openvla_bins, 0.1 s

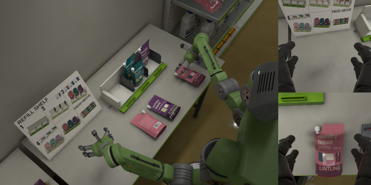R 293 -179 1668, -20 42 88, 61 -65 45, 124, tips 18 -70 147, 18 70 146, -18 70 146, -18 -70 146. L -204 227 1215, -45 -5 89, 77 -53 36, 124, tips 19 70 147, 18 -70 146, -18 -70 147, -18 70 146. Base. Camera 2195, 0 -56 -83

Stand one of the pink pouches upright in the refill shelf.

135 131 129 123 133 124 251 128 128 128 128 128 128 128 128 128 128 128 128 128 128 128 128 128 128 252 128 128 128 128 128 128 128 128 128 128 128 128 128 128 128
